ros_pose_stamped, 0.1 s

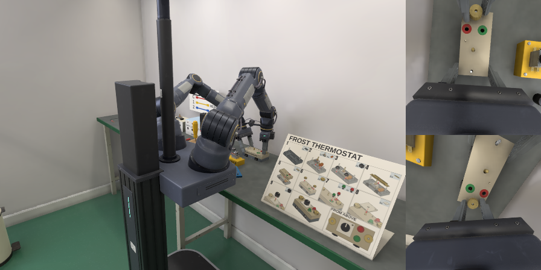R 579 -22 56, 0 0 -100, 90 44 0, 31. L 572 95 36, 1 -44 -90, -100 -1 0, 66. Base. Camera -572 -877 612, 60 73 -31, 77 -64 0
right_pose: {position: {x: 0.5792, y: -0.0218, z: 0.0561}, orientation: {x: 0.528, y: 0.849, z: 0.000, w: 0.000}}
right_gripper: {position: 0.0313}
left_pose: {position: {x: 0.5722, y: 0.0948, z: 0.0356}, orientation: {x: 0.692, y: -0.685, z: 0.161, w: 0.157}}
left_gripper: {position: 0.0657}
base: {forward: 0.0000, left: 0.0000, turn_left: 0.000}

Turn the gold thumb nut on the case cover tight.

right_pose: {position: {x: 0.5790, y: -0.0217, z: 0.0566}, orientation: {x: 0.330, y: 0.944, z: 0.002, w: -0.002}}
right_gripper: {position: 0.0243}
left_pose: {position: {x: 0.5722, y: 0.0946, z: 0.0357}, orientation: {x: 0.692, y: -0.685, z: 0.162, w: 0.158}}
left_gripper: {position: 0.0608}
base: {forward: 0.0000, left: -0.0002, turn_left: 0.000}
